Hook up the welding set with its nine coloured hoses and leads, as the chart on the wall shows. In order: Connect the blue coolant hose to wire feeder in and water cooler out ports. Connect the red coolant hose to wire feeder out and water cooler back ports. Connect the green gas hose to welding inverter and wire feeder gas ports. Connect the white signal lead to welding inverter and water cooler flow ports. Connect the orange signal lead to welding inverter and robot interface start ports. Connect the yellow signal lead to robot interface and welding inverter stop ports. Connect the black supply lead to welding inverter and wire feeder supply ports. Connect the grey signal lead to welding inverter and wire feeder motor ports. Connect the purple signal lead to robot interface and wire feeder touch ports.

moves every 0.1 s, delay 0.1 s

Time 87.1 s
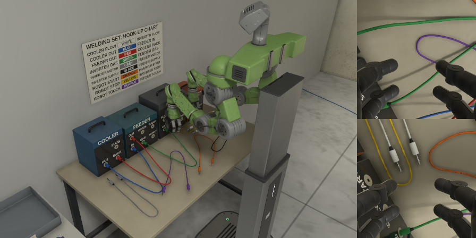C532 R526765691500600499552499415044t518470646i518530646m482530646r482470646e591715652 L496765641499600500553500415044t518530647i518470647m482470647r482530647e540715579

R509500510501478500500 L512501504501479499500
R505500505500489500500 L506500501501489500500
hold
hold
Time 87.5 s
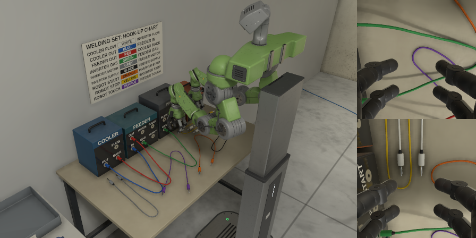C532 R529766695500600499574500432044t518470646i518530646m482530646r482470646e593715653 L500766643500600501574501433044t518530647i518470647m482470647r482530647e541716578

R500499499501500500500
hold
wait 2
L501499499
hold
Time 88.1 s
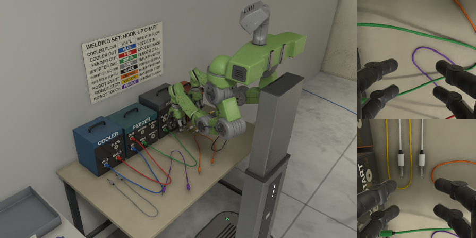C532 R529766695500600500574500432044t518470646i518530646m482530646r482470646e593715653 L500766643500600501574501432044t518530647i518470647m482470647r482530647e541716578

hold
B500499500
B498491500
B495478500
R504499501 B493465500
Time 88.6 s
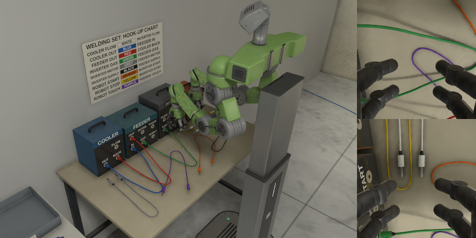C532 R530765696500600501574500432044t518470646i518530646m482530646r482470646e594715654 L501766643500600501574500432044t518530647i518470647m482470647r482530647e543716579

B492459500
R507500504 B492461500
B493471500
B497486500
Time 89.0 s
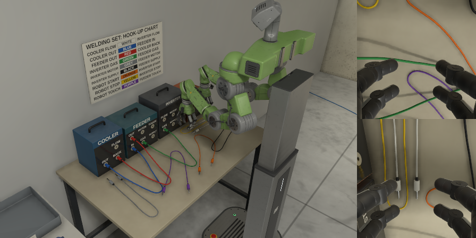C532 R546766707499600500574500432044t518470646i518530646m482530646r482470646e607715663 L517765655499600500574501432044t518530647i518470647m482470647r482530647e556715588

hold
hold
L495501495500500499500
hold
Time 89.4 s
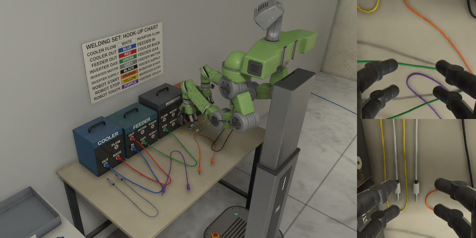C532 R545765707500600501574500433044t518470646i518530646m482530646r482470646e609715665 L516766654500600501574500433044t518530647i518470647m482470647r482530647e558716590

hold
hold
hold
hold
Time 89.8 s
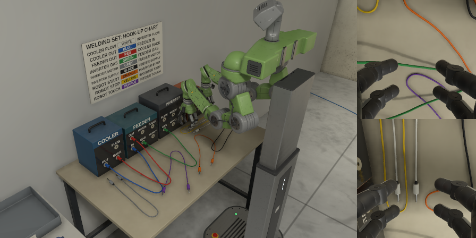C532 R547766708500600500574500432044t518470646i518530646m482530646r482470646e610715665 L518765656500600500574500432044t518530647i518470647m482470647r482530647e558715591

hold
R495507500
R493516503
R490526508
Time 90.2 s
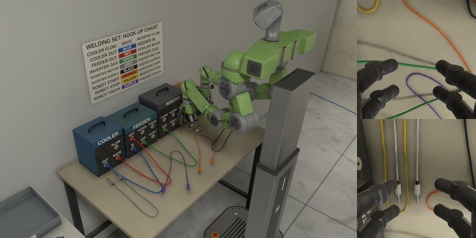C532 R545768708500600500574500432044t518470646i518530646m482530646r482470646e609715666 L517766655500600500574500432044t518530647i518470647m482470647r482530647e558715591

R487534511
R485536512
R485535511
R488527508
